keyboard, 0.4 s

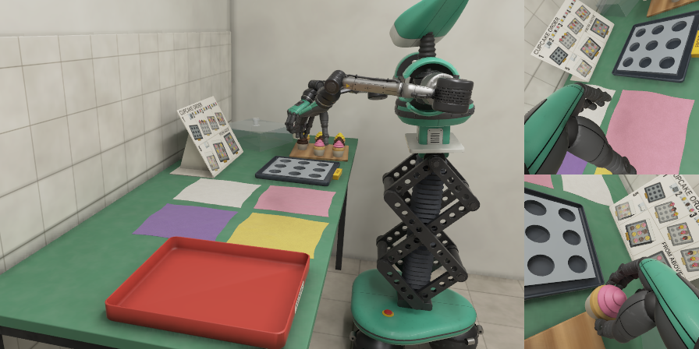R 167 450 2092, -1 100 0, -86 0 -51, 45, tips 15 15 125, 23 76 125, 7 75 126, -10 42 59, -22 41 54. L 181 351 1512, 0 100 -1, 52 -1 -85, 96, tips 15 12 123, 21 -106 124, 4 -106 125, -13 -107 122, -28 -104 102. Base. Camera 585, 1 30 95, 100 -2 0

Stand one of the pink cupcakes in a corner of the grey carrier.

R> a34 r1 s81 x15
